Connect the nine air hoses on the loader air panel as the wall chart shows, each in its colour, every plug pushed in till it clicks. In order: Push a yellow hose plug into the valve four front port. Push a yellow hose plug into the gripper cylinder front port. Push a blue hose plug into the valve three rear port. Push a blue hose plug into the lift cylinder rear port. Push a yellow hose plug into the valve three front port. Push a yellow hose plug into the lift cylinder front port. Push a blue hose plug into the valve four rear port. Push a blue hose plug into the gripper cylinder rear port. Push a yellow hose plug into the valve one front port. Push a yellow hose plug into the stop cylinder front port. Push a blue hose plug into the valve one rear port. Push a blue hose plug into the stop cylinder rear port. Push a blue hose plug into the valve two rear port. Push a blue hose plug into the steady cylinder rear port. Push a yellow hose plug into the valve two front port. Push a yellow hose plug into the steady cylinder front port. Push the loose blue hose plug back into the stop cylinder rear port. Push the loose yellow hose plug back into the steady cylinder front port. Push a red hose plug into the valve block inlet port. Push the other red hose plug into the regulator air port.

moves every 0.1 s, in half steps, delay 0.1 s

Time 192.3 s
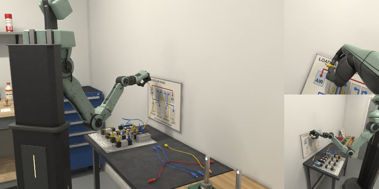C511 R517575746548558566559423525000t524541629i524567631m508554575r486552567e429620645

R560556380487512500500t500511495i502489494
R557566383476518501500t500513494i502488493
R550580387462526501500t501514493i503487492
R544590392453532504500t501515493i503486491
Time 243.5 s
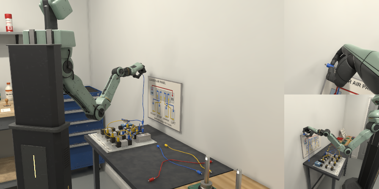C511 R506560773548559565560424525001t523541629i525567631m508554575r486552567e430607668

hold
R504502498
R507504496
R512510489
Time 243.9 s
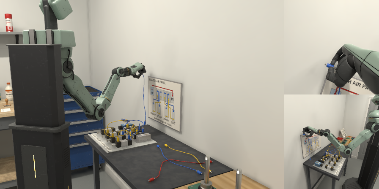C511 R506561773548559565560424525001t523541629i525567631m508554575r486552567e430607668

R518516482
R520520474
R522522464
R527528448
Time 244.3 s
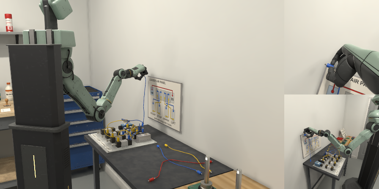C511 R510564768548559565560424525001t523541629i525567631m508554575r486552567e431610663

R532534434
R543536417
R551540402
R555546391499500498500
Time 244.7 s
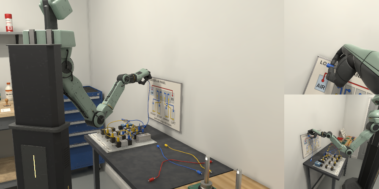C511 R519572752548559565559424525001t523541629i525567631m508554575r486552567e432617650

R555550384496502497500t501509495i501493496
R555558382487508496500t501511495i501492496m500500501
R554568385477516494500t501512494i502490495
R549580390464520491500t501513494i502489494
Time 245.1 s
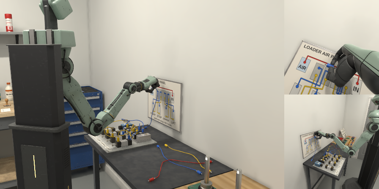C511 R531585726552561559558424528001t523541628i525567631m508554576r486552567e430623635

R543590395454522490500t502514493i503488493
R530594409448522491500t502515492i503487492
R515596423444518492500
R485584454444510491500
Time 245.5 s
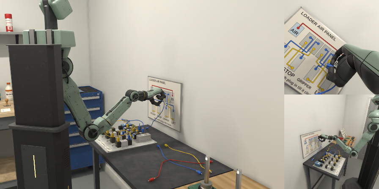C511 R539602704563571531558430542001t524541629i528567631m508554576r486552567e426626629

R458566488445500490500
R426540527450490485500
R400522555452482482500t503514493m500500499
R388512571454478481500t503512493i497489493
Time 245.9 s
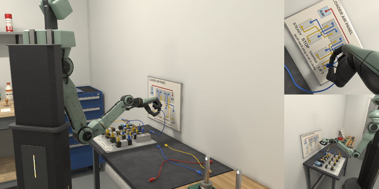C511 R528618701572570500550449570001t523541629i530567631m508554576r486552567e414629627

R389510577454476481500t503514493i497488493
R395518580453474479500t503515492i498487492
R405528582452476482500t503515492
R417538578453478483500
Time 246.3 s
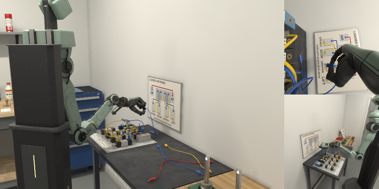C511 R505621717583555491528473592001t524541629i529567631m508554575r486552567e407630629

R431544571458480483500i497486491
R450552552470486489500t503514493i496487492
R470554533480490492500t503515492i496486491
R486552516t504514492i497487492
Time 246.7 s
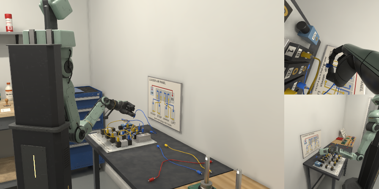C511 R492629730590543487516496599001t524541629i530567631m508554575r486552567e405629632

R495550503t503512494i502491495
R500538500t502511495i501492496
R500522500t498507497
R500512500
